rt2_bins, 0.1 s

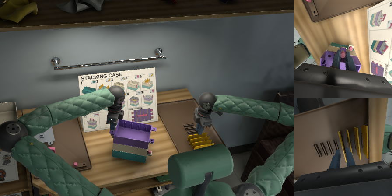R 615 -309 71, 0 0 -100, -100 -3 0, 18. L 650 156 144, 0 0 -100, 90 -44 0, 15. Camera -627 538 1455, 71 -30 -64, -30 -95 11

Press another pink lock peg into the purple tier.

0 128 128 128 128 128 128 214 128 128 127 128 128 128 254
